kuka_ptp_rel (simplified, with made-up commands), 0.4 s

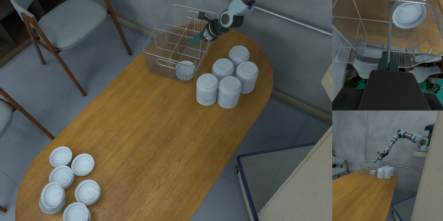R joints 82 64 32 108 0 -24 137, 574 -632 171, 59 -39 -71, 54 84 -1, 2. Torso joints 678. Camera 742 303 1096, 0 -54 -84, -99 14 -9

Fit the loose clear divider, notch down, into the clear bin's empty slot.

PTP_REL {A1 0.12, A2 1.29, A3 0.22, A4 -1.74, A5 -0.59, A6 1.45, A7 -0.24}
GRIP(0.3)
